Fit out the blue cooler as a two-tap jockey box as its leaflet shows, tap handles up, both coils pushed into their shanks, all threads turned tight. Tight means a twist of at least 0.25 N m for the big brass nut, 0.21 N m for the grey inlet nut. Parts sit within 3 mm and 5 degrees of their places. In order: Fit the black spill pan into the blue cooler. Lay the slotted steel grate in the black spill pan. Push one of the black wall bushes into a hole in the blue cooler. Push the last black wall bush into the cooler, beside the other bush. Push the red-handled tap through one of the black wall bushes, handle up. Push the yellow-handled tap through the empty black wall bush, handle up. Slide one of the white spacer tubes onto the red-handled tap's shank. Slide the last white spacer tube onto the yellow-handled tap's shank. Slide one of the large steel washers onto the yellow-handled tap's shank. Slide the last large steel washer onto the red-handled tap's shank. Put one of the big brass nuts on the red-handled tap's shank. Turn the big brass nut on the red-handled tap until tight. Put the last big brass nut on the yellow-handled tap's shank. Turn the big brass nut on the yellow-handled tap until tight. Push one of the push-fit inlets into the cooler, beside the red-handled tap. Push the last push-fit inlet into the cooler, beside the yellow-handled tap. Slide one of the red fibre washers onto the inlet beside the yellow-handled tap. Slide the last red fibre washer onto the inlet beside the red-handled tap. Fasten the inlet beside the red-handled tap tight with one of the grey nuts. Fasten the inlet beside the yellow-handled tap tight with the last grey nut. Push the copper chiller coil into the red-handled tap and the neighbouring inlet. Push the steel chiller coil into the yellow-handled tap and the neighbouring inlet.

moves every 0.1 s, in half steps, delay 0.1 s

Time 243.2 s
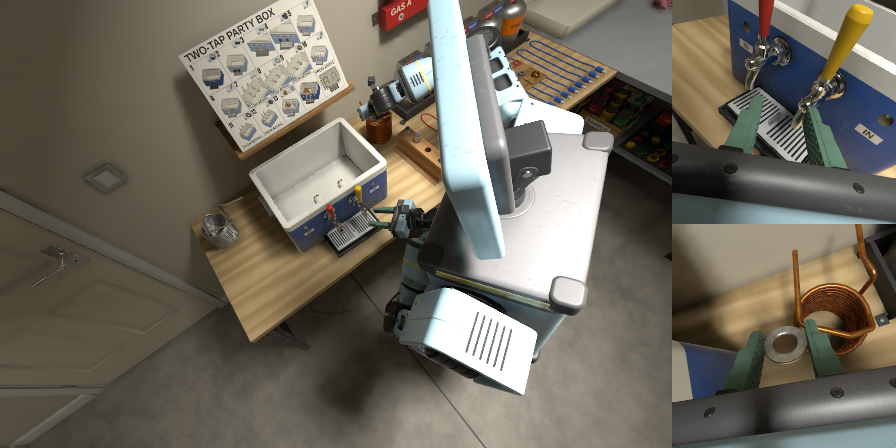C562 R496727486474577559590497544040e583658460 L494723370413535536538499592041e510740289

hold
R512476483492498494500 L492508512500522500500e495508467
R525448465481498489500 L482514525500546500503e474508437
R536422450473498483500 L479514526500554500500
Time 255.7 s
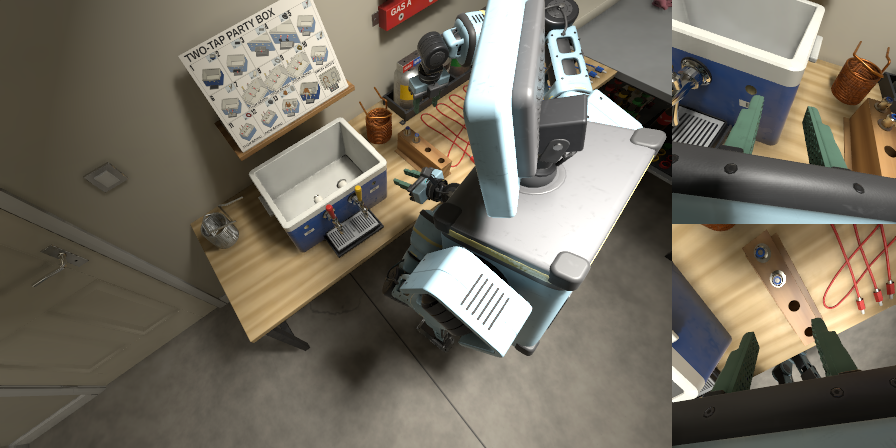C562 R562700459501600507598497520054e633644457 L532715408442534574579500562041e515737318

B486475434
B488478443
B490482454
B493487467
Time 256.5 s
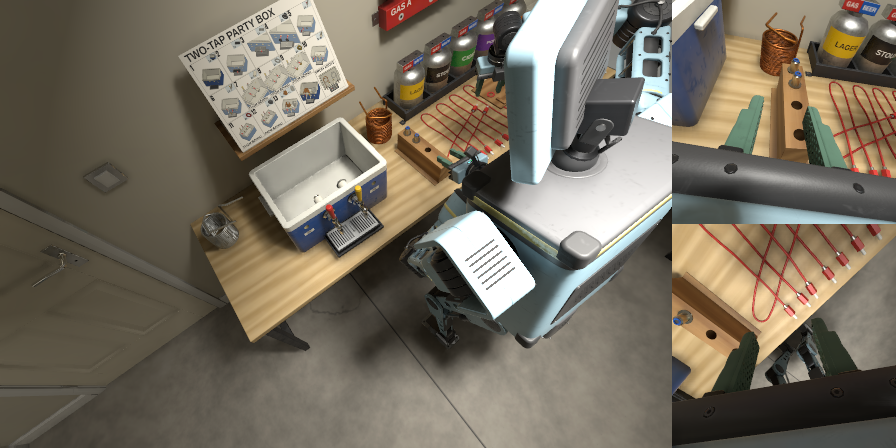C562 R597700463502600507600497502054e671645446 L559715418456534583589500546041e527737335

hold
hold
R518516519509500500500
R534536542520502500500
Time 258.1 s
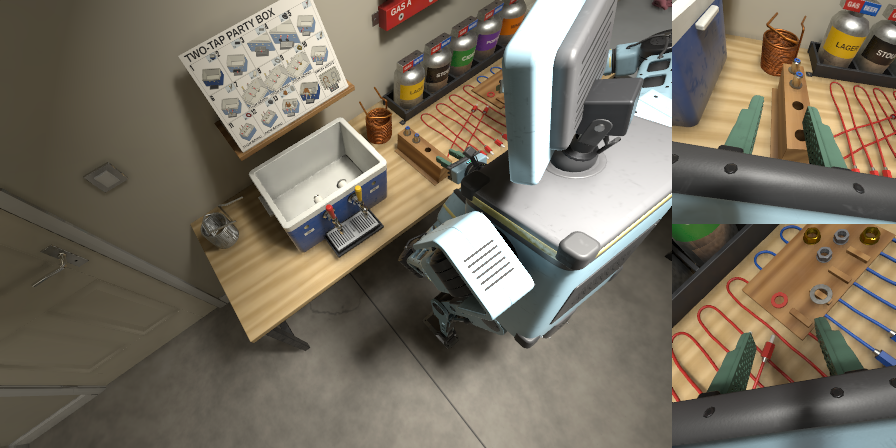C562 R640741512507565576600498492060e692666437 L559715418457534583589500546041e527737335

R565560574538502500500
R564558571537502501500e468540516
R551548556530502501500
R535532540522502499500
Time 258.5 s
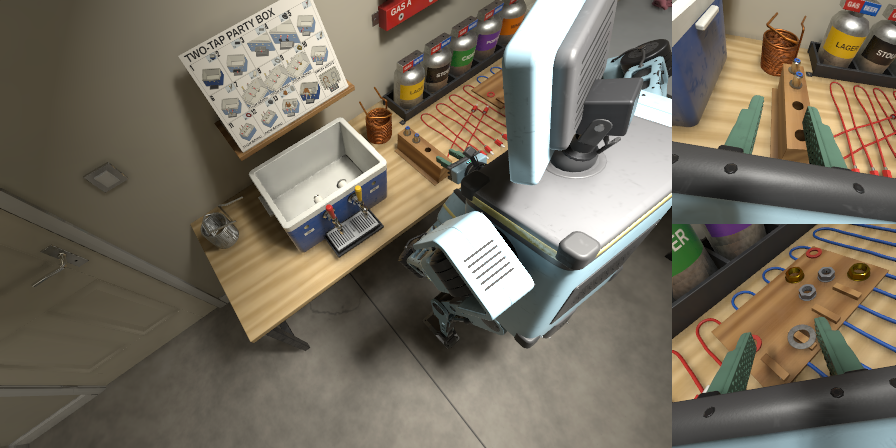C562 R653753527509544589600499490060e687674440 L559715418457534583589500546041e527737335

R519516522
R507506510504500500500
R499500502
hold
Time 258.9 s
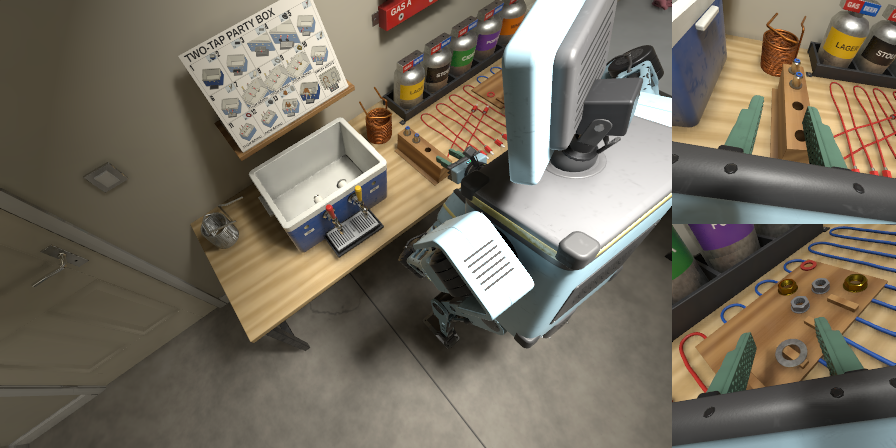C562 R655755529509539592599500490060e685677441 L559715418457534583589500546041e527737335

hold
hold
R502522514
R504544526499500502497
R500548524
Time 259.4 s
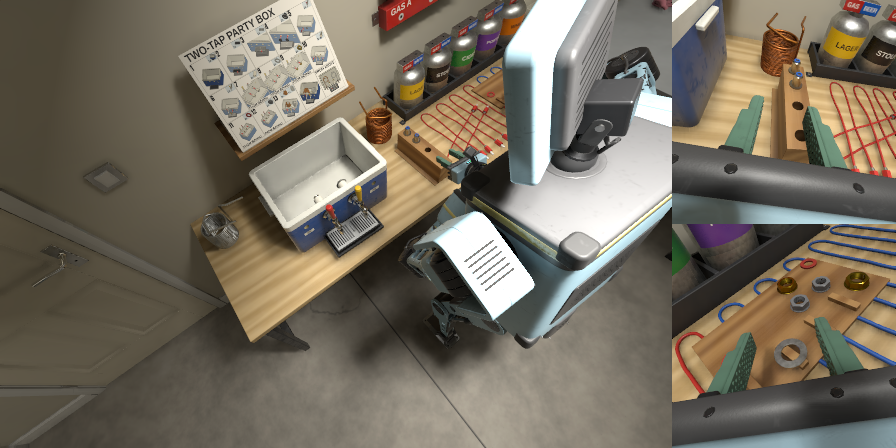C562 R656760532509539591599500490057e681680442 L559715418457534583589500546041e527737335

R500538515
R500532509
R502526505
R499514502
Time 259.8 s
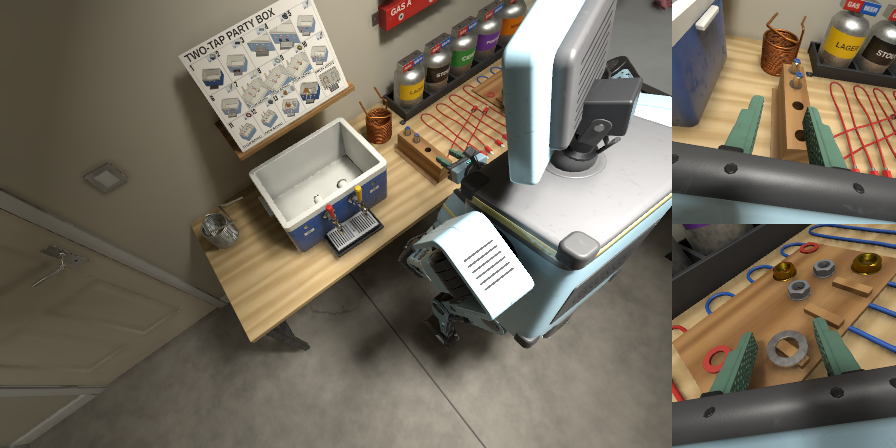C562 R656767535509539591599500490057e676686443 L559715418457534583589500546041e527737335

R500506500500500500497
R500500500500500500497
R500500500500500500460
R500500500500500500460
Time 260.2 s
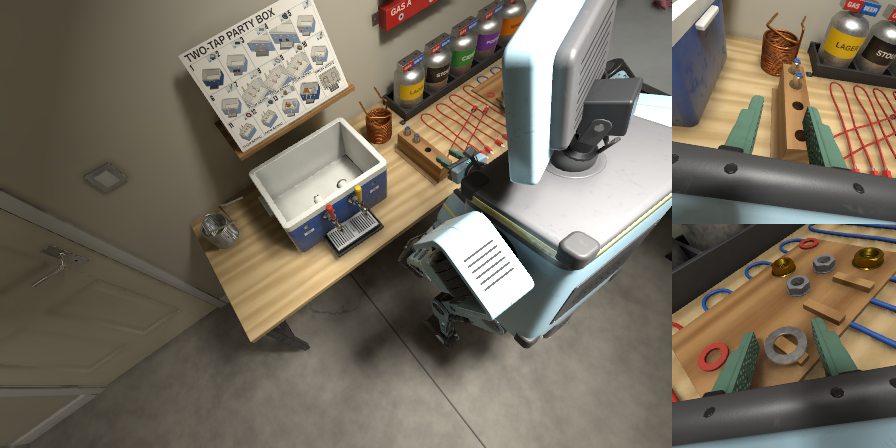C562 R656768535509539591599500490041e675686443 L559715418457534583589500546041e527737335

R500500500500500500460
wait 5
R499500502
hold
hold
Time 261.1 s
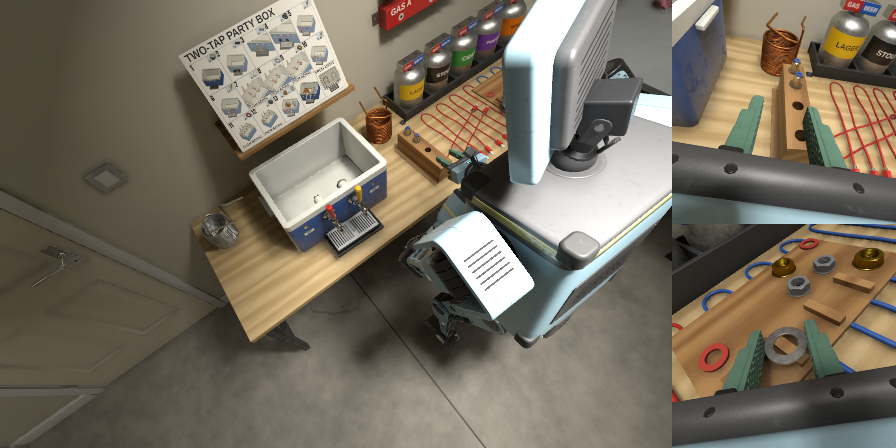C562 R656768535509539591599500490040e675686443 L559715418457534583589500546041e527737335

hold
R500492500 L497458503500510500500
R499478497 L492418507500518500500
R495452496 L490400508500522500500
R492432490496500500500e539444496 L492410507500522500500
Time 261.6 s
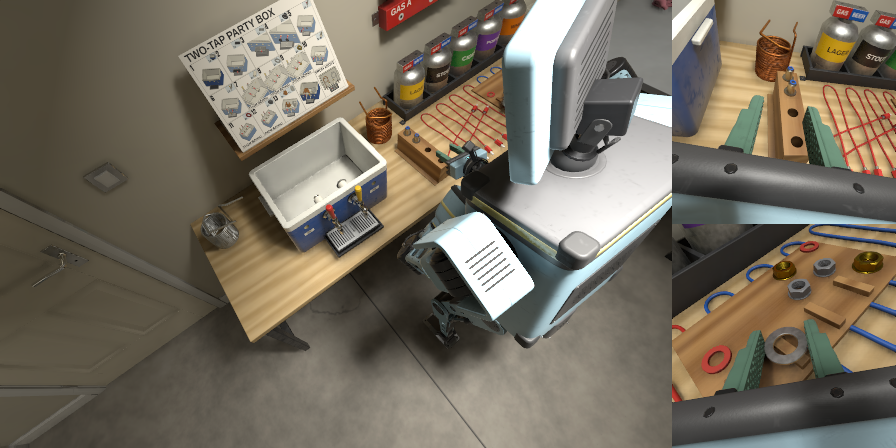C562 R656764535509539591599500490040e678683443 L558704419464534587592500539041e525734341

R472422465482500501500 L496442505500514500500
R449426439471500502500 L499480502
R434428424463500503500
R431430420461500504500
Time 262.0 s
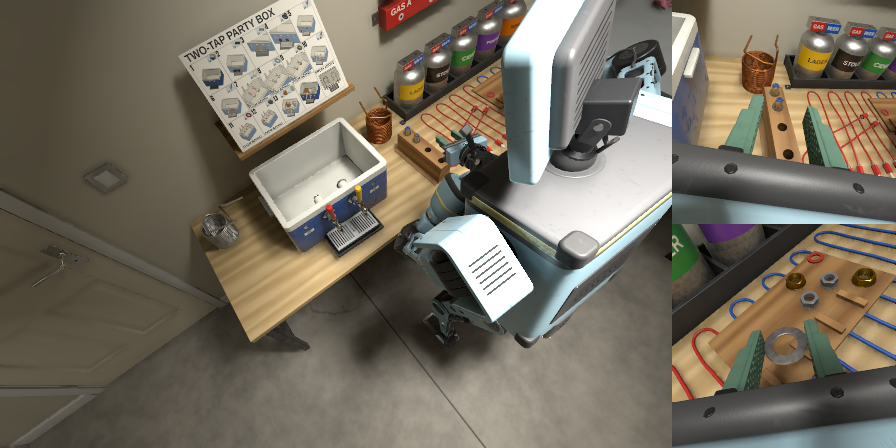C562 R648748526509552585599500490040e688669440 L557694419471534590595500530041e524731345

R429430419461500504500
R430432417459500503500
R428430417459498503500e494460504
R428428417459498503500
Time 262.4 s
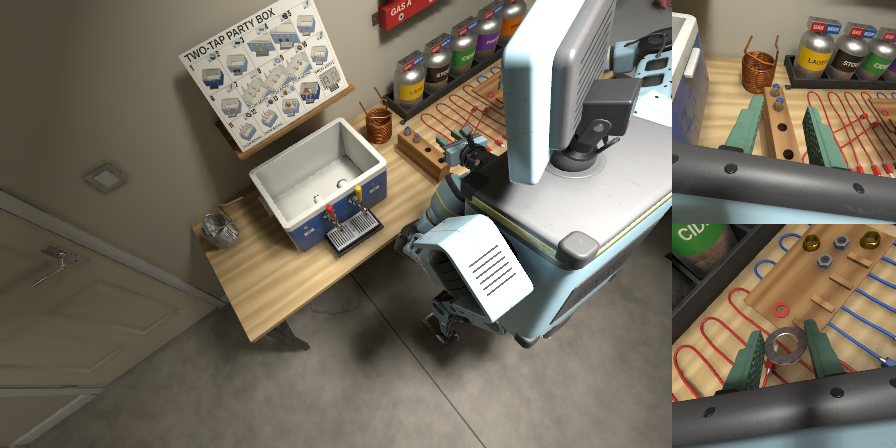C562 R631731506506577564600500490040e691660438 L557694420471534590595500531041e524731345

R428428417462500502500
R427428414460500501500
R427428414459500503500
R430428417461500504500e457456518
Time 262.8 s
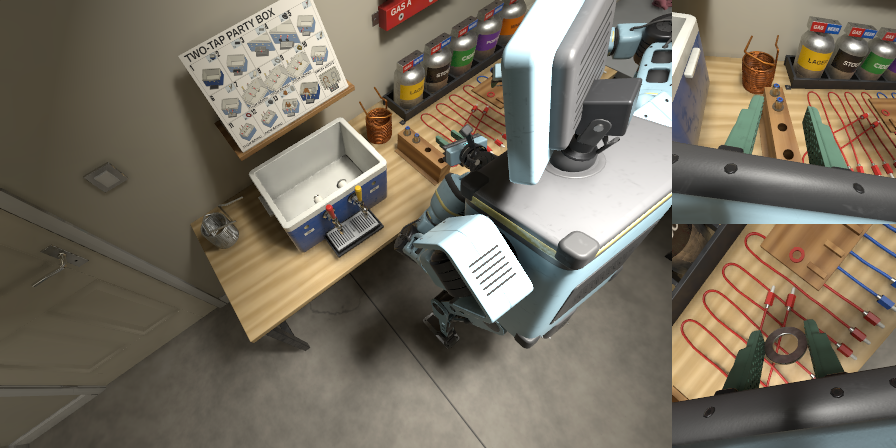C562 R618717490504590543600500491040e685653441 L557694419471534590595500531041e524731345

R443440432468500503500
R459456450477500503500
R478480472487500500500
R493492492
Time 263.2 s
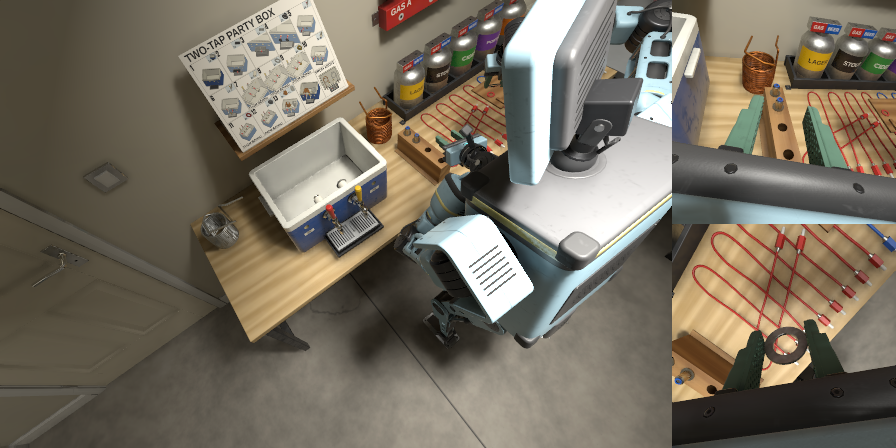C562 R607706477502597524600500491040e679647444 L557694419471534589595500531041e524731345

hold
hold
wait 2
L498500499
hold
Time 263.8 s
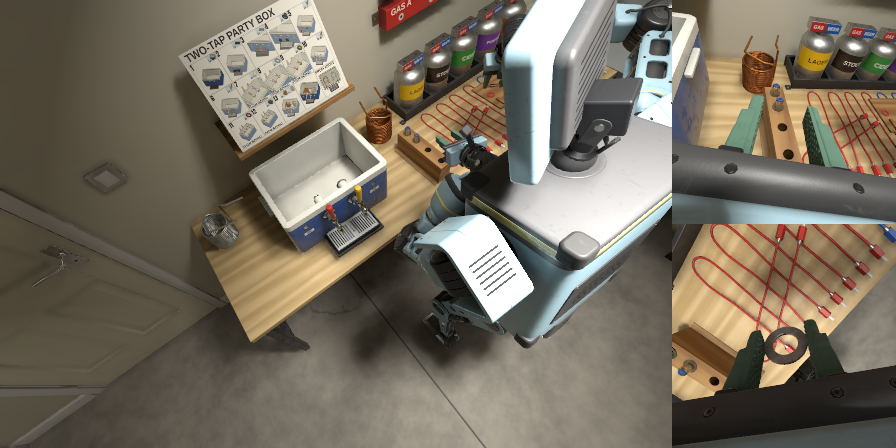C562 R607706477502597523600500491040e679647444 L557694419471534590595500531041e524731345

L497500501
hold
hold
hold
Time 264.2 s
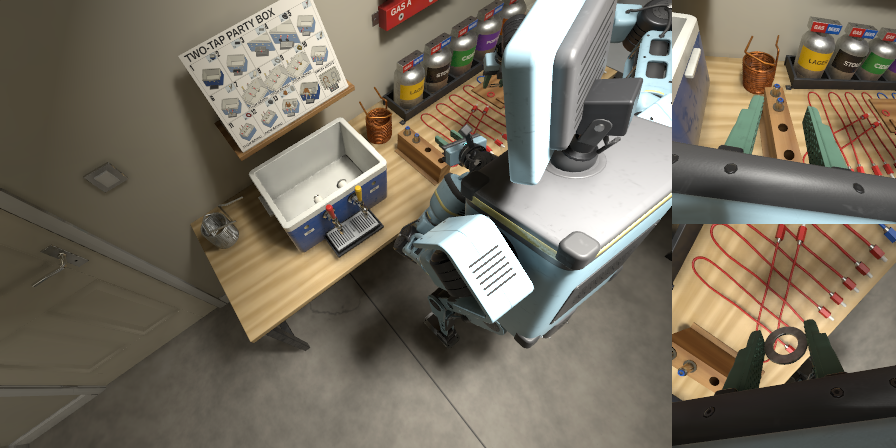C562 R607706477502597523600500491040e679647444 L556694420471534590595500531041e524731345

B501501503
B503505512
L498500499 B506509525
B509514538
B511518549
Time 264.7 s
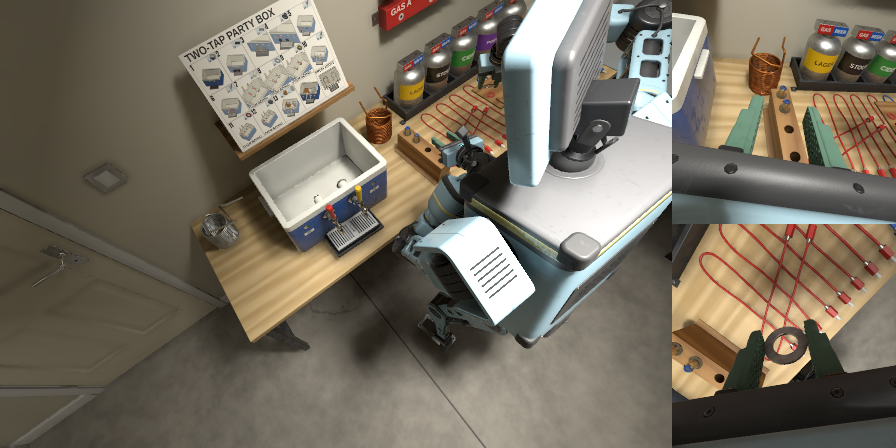C562 R593706477501597523600500498040e667647449 L546694417465534587593500537041e519731340

B513522559
B515525567
B516527572
B517528575
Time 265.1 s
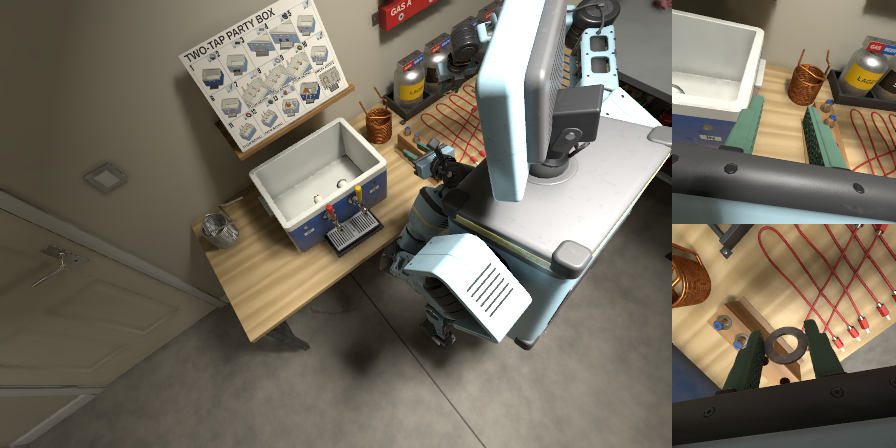C562 R558706474497597523599500515040e631647460 L522694407451534580585500552041e506731324

B517528576
B516527575
B515525570
B514523564
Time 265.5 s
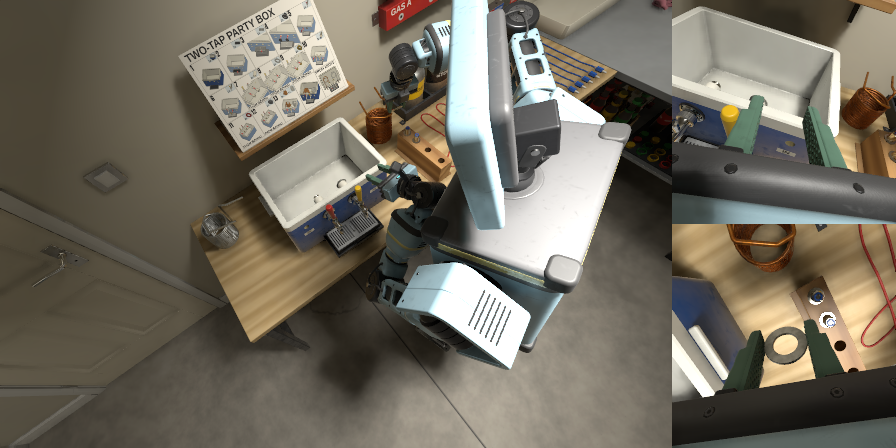C562 R512706462492597521593499536040e587647464 L492694388434534567572500570041e496731304

B512521556
B510517547
B508512535
B505508522
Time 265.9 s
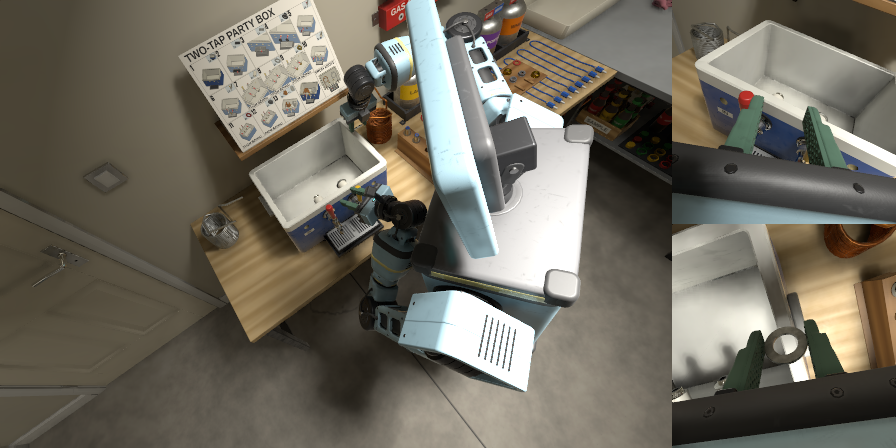C562 R483706446489597520586499551040e559647461 L475694370425534556560500580041e492731290

hold
hold
hold
hold
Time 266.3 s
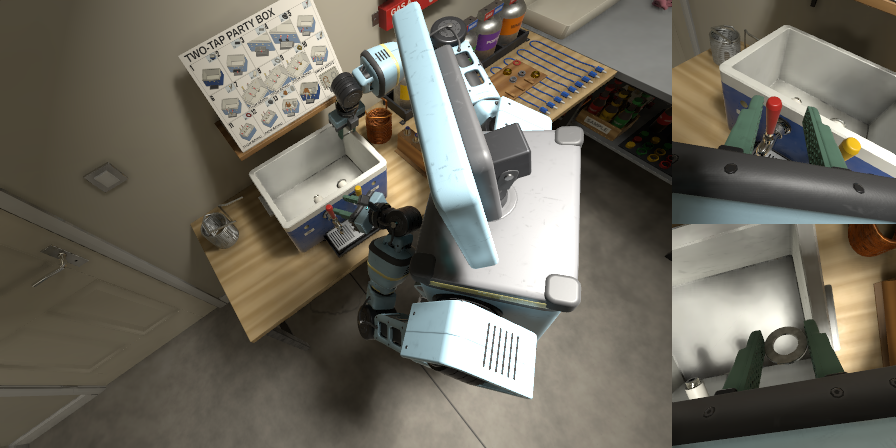C562 R479706443488597520585500553040e557647461 L473694367423534554558500582041e492731288

hold
hold
hold
hold
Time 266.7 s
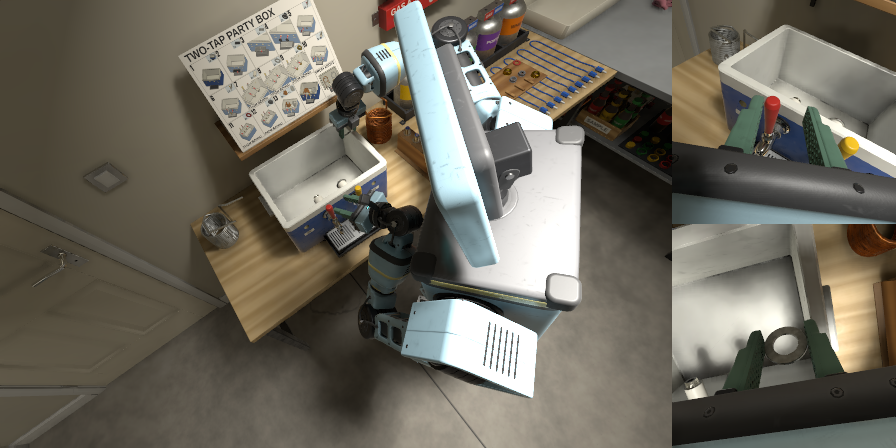C562 R479706443488597520585500553040e557647461 L473694367423534554558500582041e492731288

R492508474495500498500 L492544498500514500500
R483516446488500492500 L484588497500530500503
R474522418482498487500 L480610491501536498500
R471522401478498486500 L482606492501536498500
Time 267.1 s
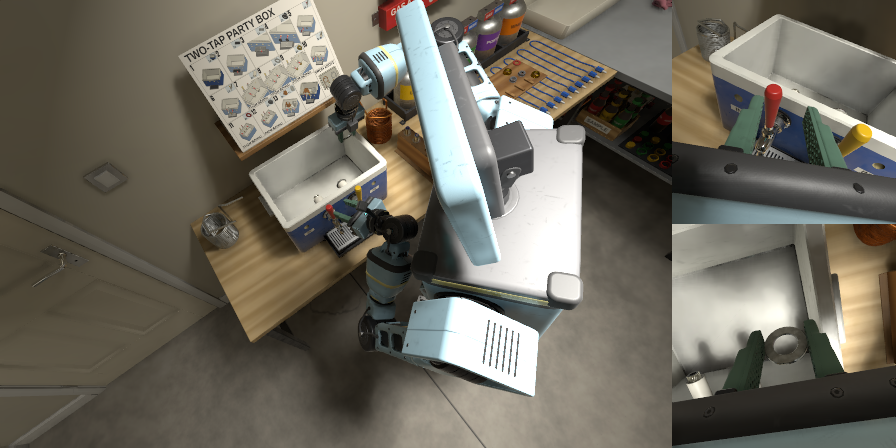C562 R476709433493599512585499553040e549647459 L470709367433534566570500571044e490735269

R480526394474498486500e432504476 L483608494500536500500
R488528396470498484500e439506474 L485600495500534500500
R480532405465500480500e436516471 L491564496499522497500
R463536426464500477500 L497522497
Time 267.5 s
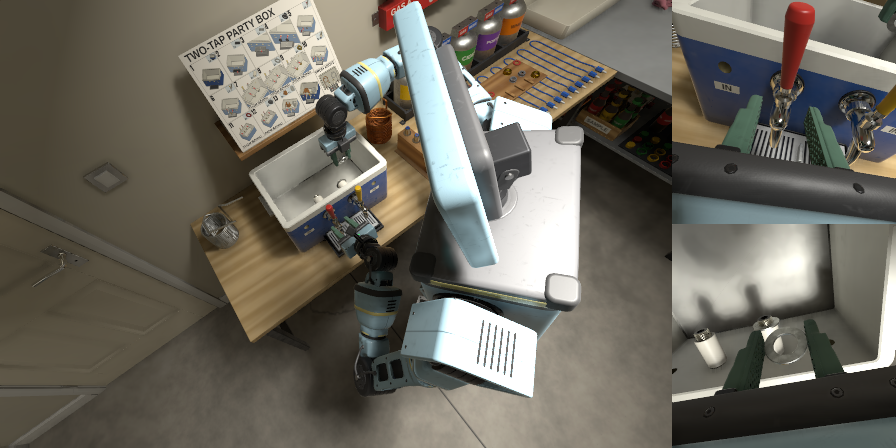C562 R472714414504600494584500554040e535649453 L468727366448534578584501555044e487732249

R441542464468500479500 L500506500500502500500
R427540497473500483500
R431532510479502488500
R447524511485502493500
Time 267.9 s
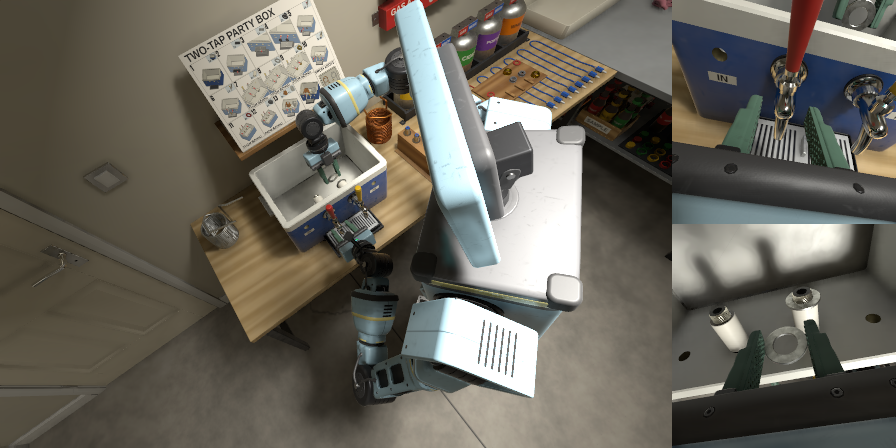C562 R457723408520593470584500554040e520659444 L468728366450534579585500553044e487732248

R471512506493500497500
hold
hold
hold
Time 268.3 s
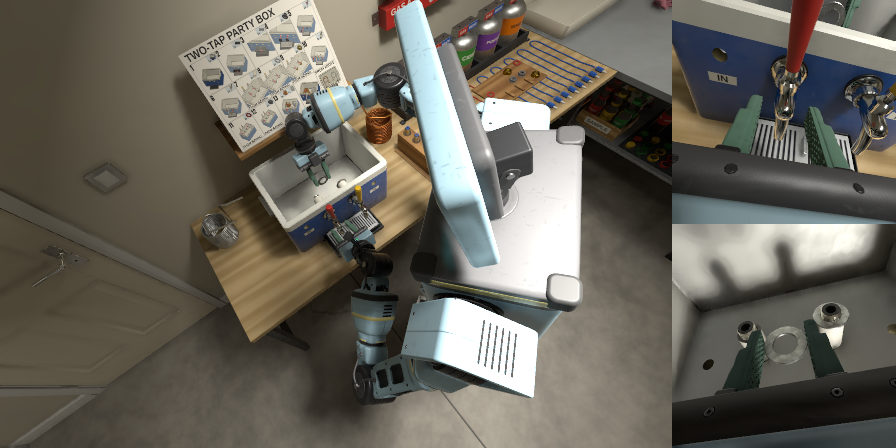C562 R454724408521592466584500554040e516661441 L468728366450534579585500553044e487732248

hold
hold
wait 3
L486504526502500495494
L471506548506502492490
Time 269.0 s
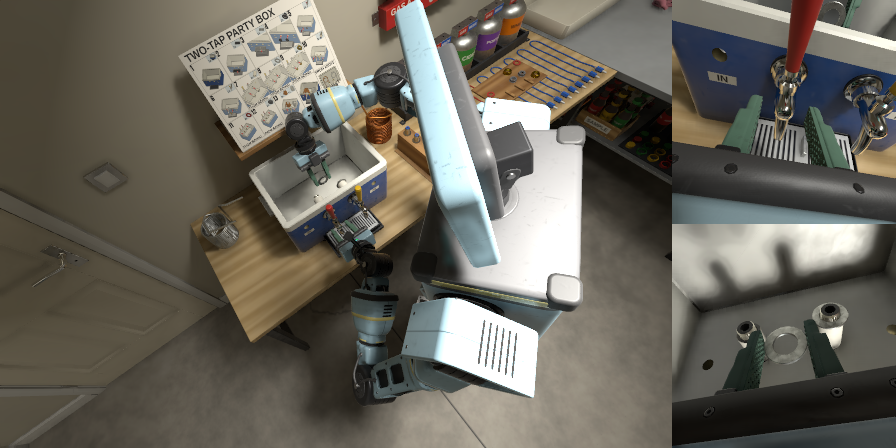C562 R454724408521592467584500554040e516661441 L468728367450534580585500553044e486732250

R501500503 L471508548505502494500
L479510532
L491508516
L498502505
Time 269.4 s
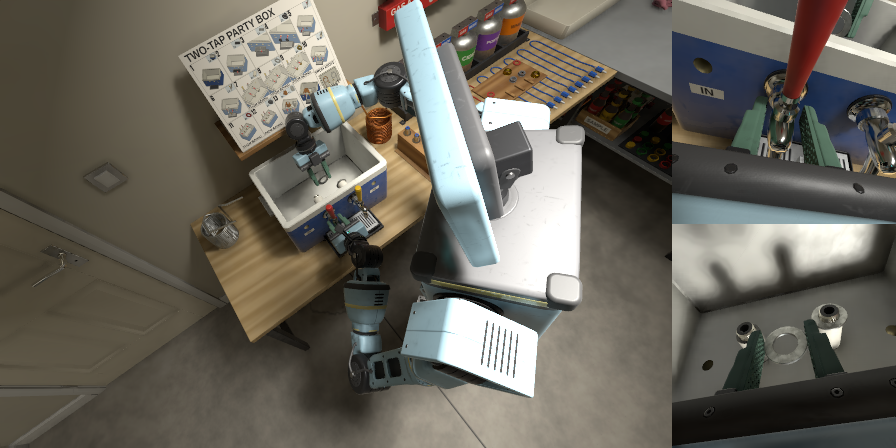C562 R454724409521592467584500554040e517661441 L462730376452534581585495552034e484731256

hold
L500500500500500500466
hold
hold
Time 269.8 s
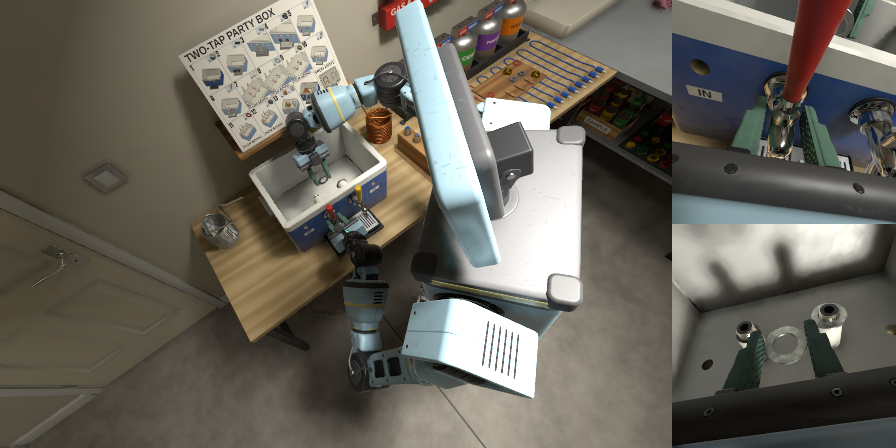C562 R454724409521592467584500554040e517661441 L462730376452534581585495552023e484731256

hold
hold
hold
L500500500497500501500
L498498499496502505500
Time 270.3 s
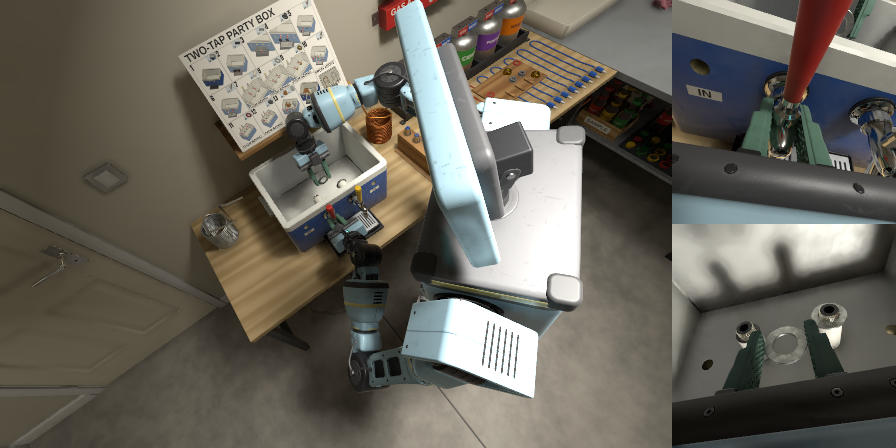C562 R454724409521592467584500554040e517661441 L462730376452534581585496552023e484731256

L497498501496502505500
L496498505
L494498508
L500500500
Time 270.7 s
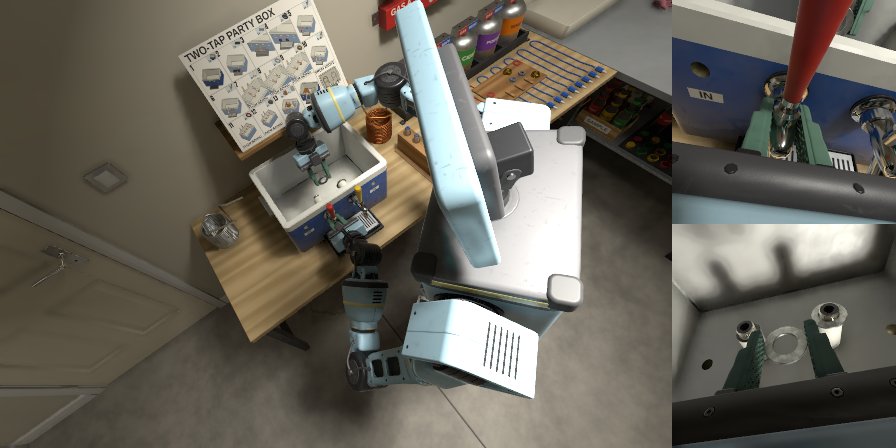C562 R454724408521592467584500554040e517661441 L462730376452535580586498552023e483730257

hold
hold
hold
hold
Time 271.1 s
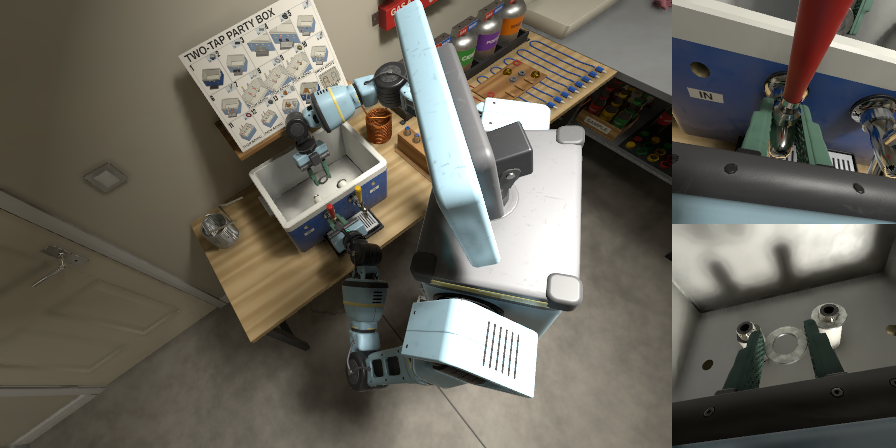C562 R454724409521592467584500554040e517661441 L462730376452535580586498552023e483730257

hold
R483516490 L498498499
R466530478
R460536473
R461534474
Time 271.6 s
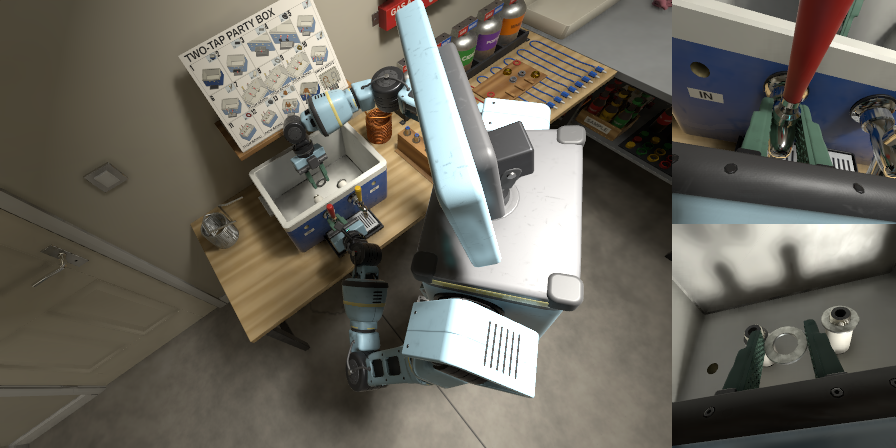C562 R448729405522592467584500554040e511664436 L462730376452535581586498552023e483730256

R474530475
R488526477
R495514487
hold
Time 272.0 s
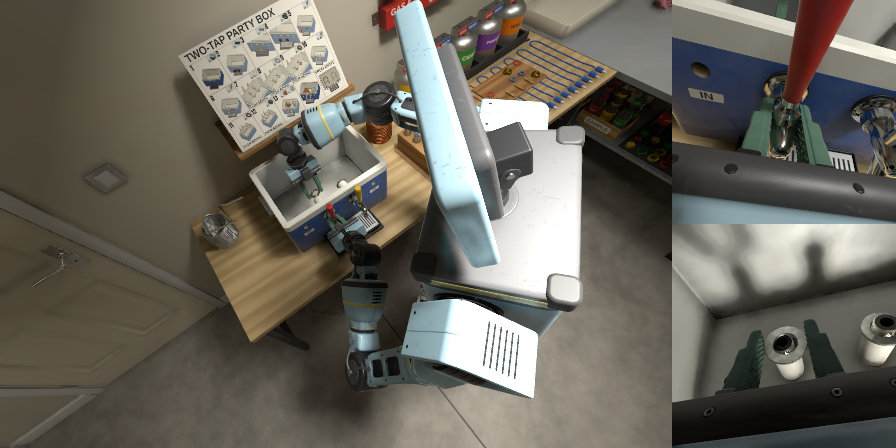C562 R445734401521592467584500554040e507668431 L462730376452535580586498552023e483730256

hold
hold
R500502500
R501504498
R502506496
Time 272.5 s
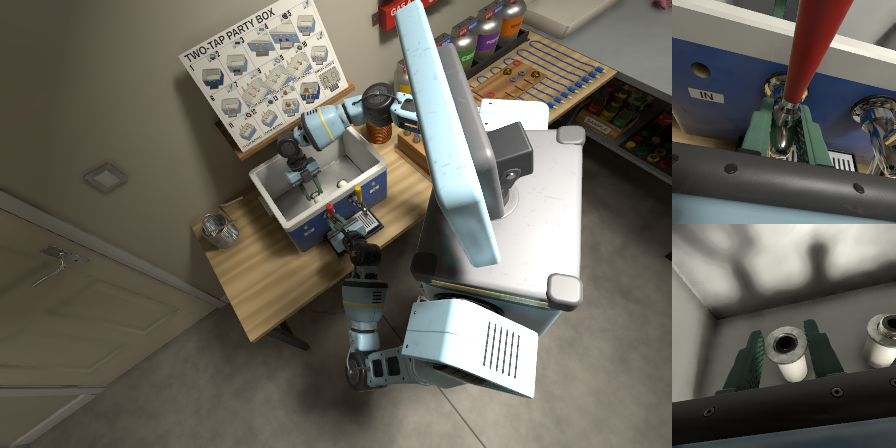C562 R444735400521592467584500554040e507668430 L462730376452535580586498552023e483730256

R502506496
R502504495
R506502492
R506500492
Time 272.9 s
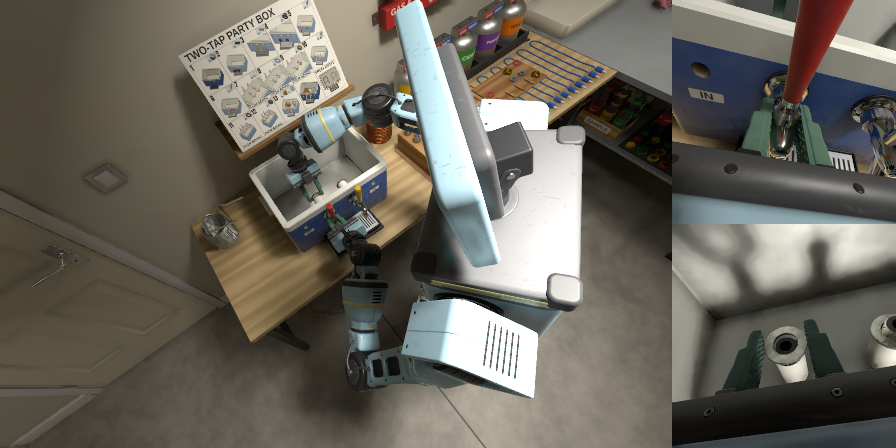C562 R445736399521592467584500554040e507668431 L462730376452535580586498552023e483730256

R506500492
R507500490
R506500492
R503500493
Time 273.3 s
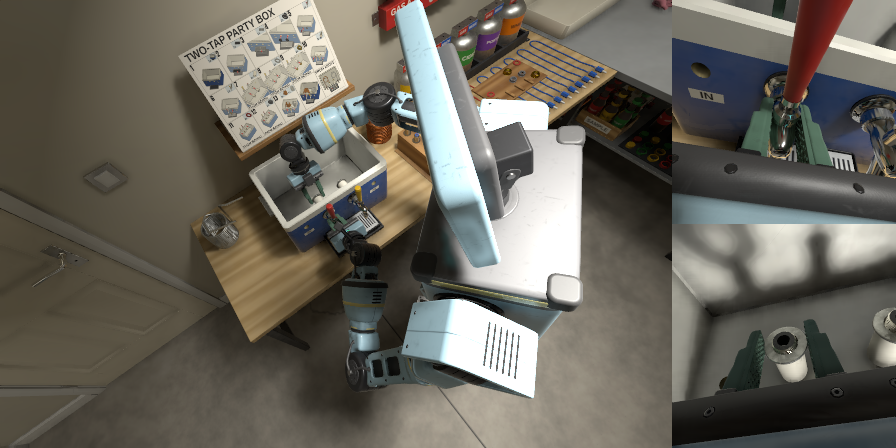C562 R446736397521592467584500554040e508668432 L462730376452535581586498552023e483730256

R503500493
hold
R500500500 L500500500500500500500
hold
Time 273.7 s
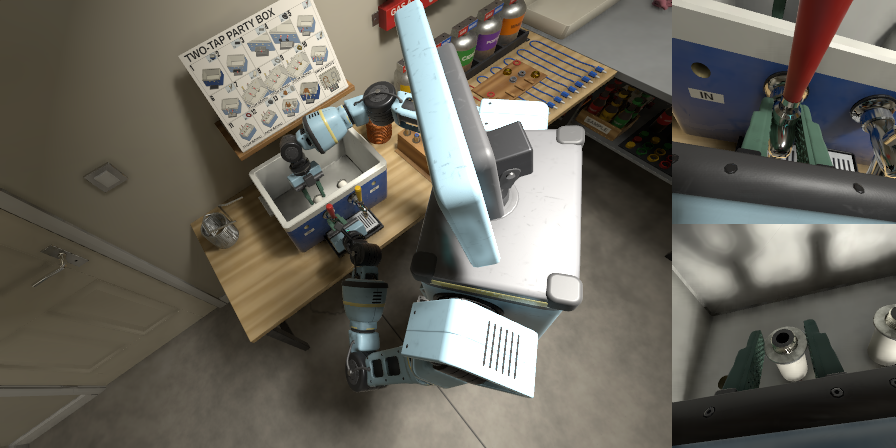C562 R447736397521592467584500554040e508668432 L462730376452535580586498552023e483730256

hold
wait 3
R500500500500500500514
hold
hold
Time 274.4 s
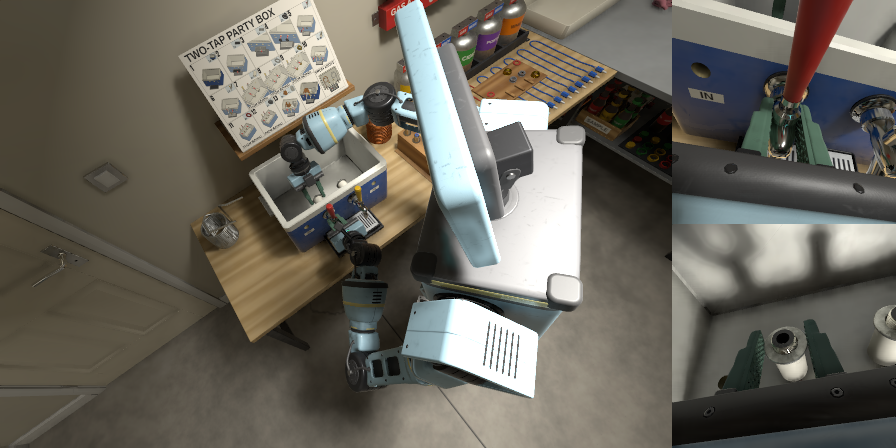C562 R447736397521592467584500554054e508668432 L462730376452535581586498552023e483730256

hold
hold
hold
L500500500500500500518
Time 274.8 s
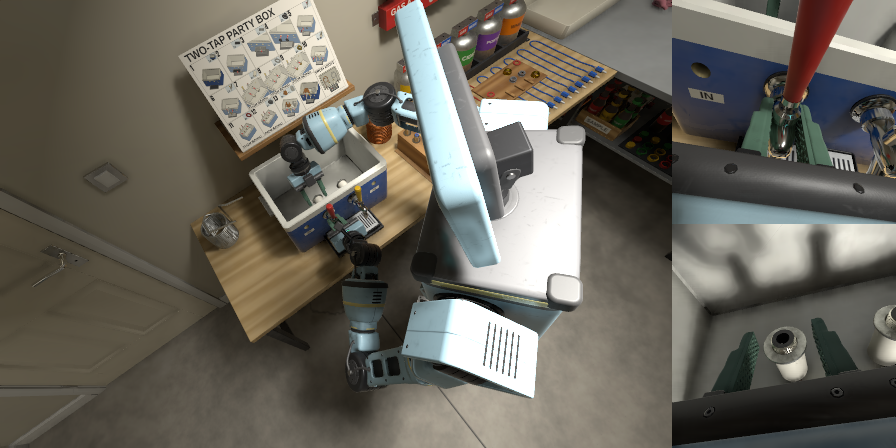C562 R447736397521592467584500554054e508668432 L462730376452535581586498552023e483730256

hold
hold
hold
hold
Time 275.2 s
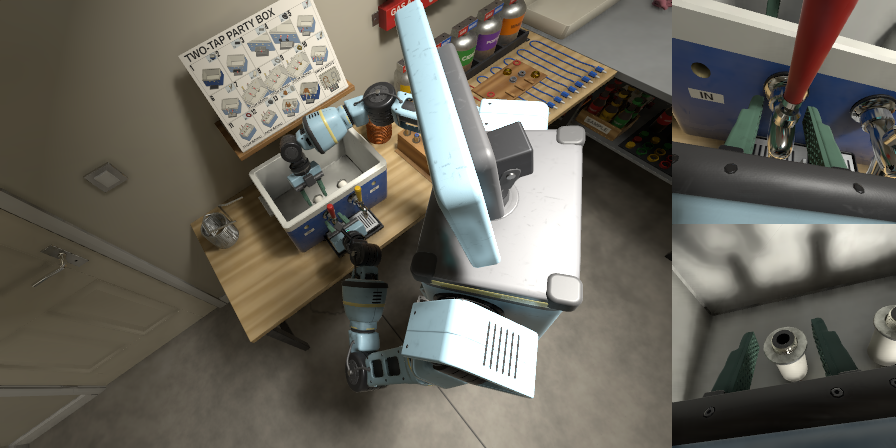C562 R447736397521592467584500554054e508668432 L462730376452535581586498552041e483730256

hold
hold
hold
R500486500 L516488474
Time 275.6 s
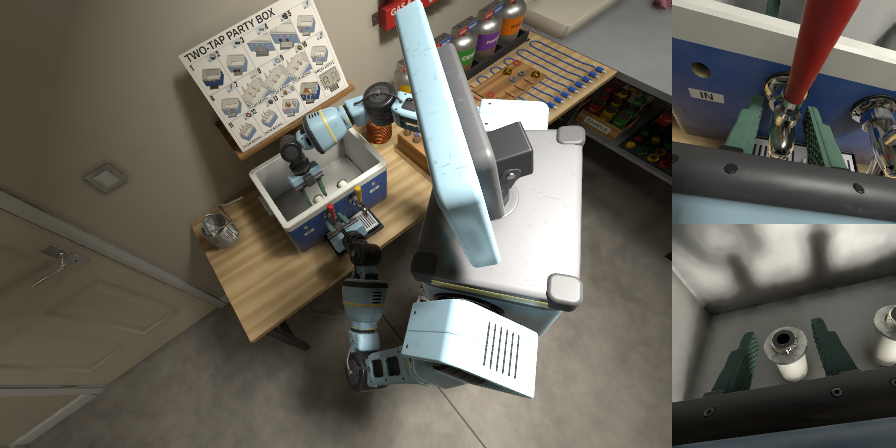C562 R447736397521592467584500554054e508668432 L462730376452535580586498552041e483730256

R500468500 L534478450
R501446498 L550476439
R503434499502500501500 L561480444
R505416504504500502500 L575488455
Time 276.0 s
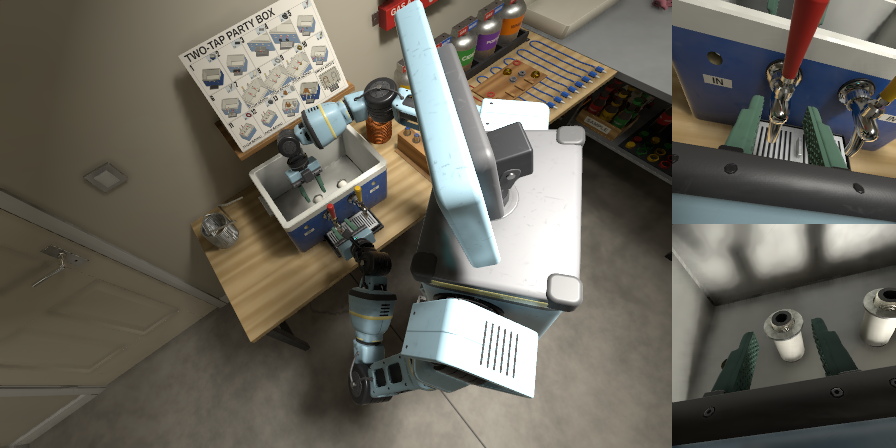C562 R447726397521592467584500554054e509664433 L472726364452535581586498552041e486731247

R511404514505500504500e518442519 L584496466
R530414536515496516500 L557500480
R551436561528494526500 L522500495
R564454576535492529500
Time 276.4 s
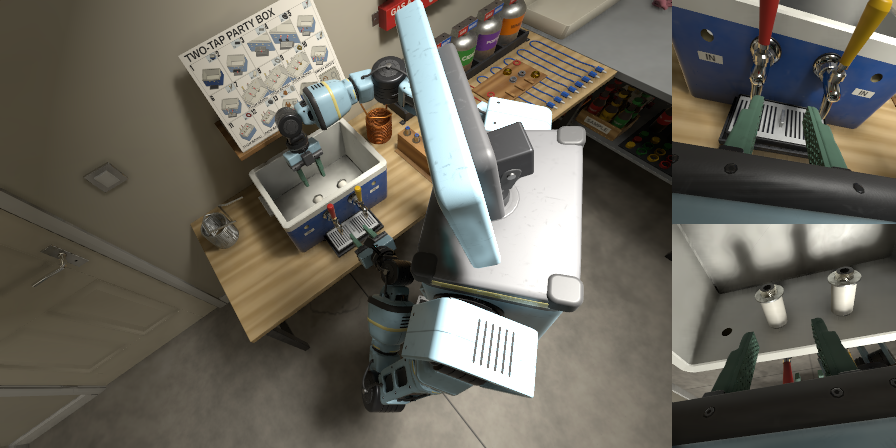C562 R453708404511597479583503556054e519651443 L483725359452535581585498552041e492734244

R565460578535492529500e598458565
R555468563528492526500e584470547
R540478542520494518500e561484530
R518488524511498509500
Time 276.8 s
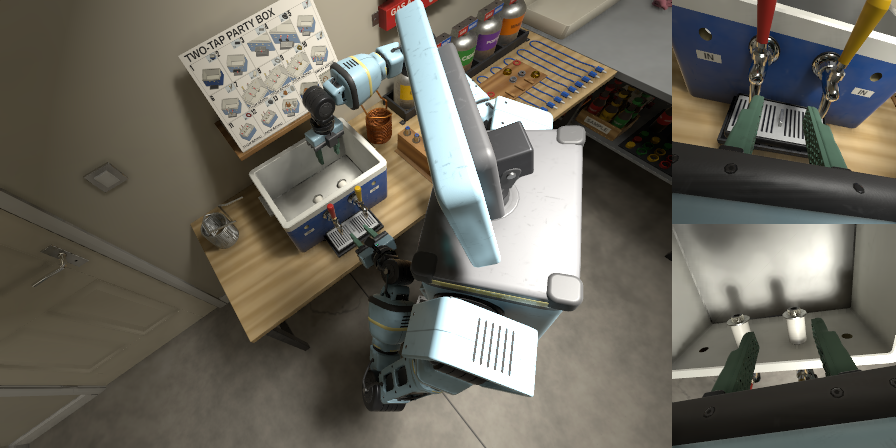C562 R465701418492600500579506561054e537645453 L483725359452535581586498552041e492734244

R505500509504500502500
hold
hold
hold
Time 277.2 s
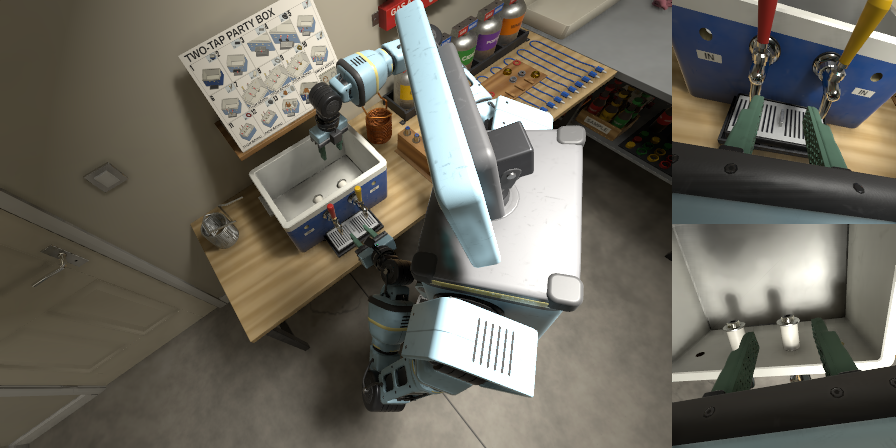C562 R465701419491600502579506561054e538645454 L483725359452535580586498552041e492734244

B499498498
B498495495
L502500501 B496491492
B494488488
B492485484
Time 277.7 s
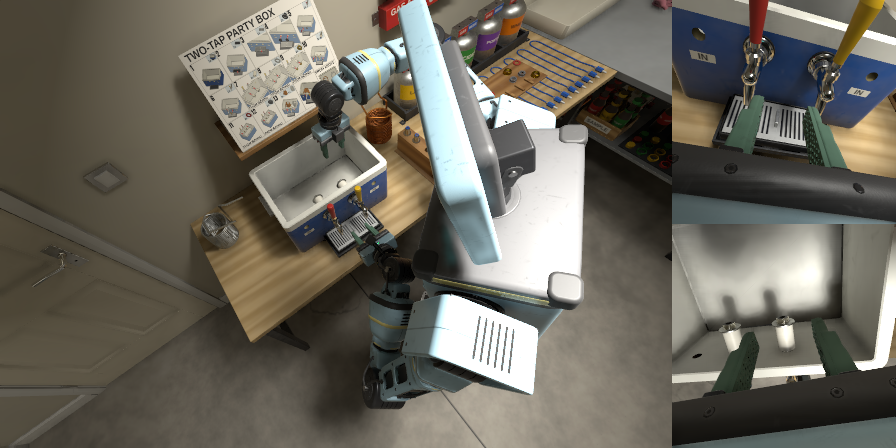C562 R469701422491600502580506560054e544645457 L486725363454535581586498550041e493734248

B491481481
B490478478
B488475476
B486473473
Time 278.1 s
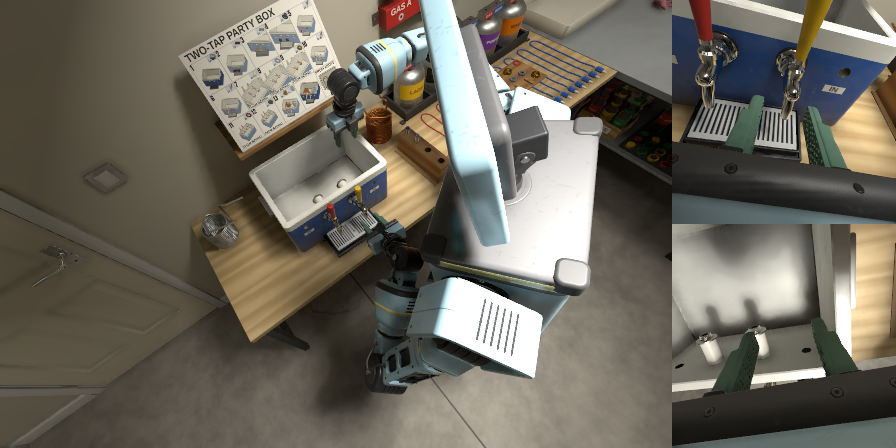C562 R482701434491600502583506555054e560645464 L495725373458535584589498545041e496734260

B485470470
B484468468
B483466466
B483465465
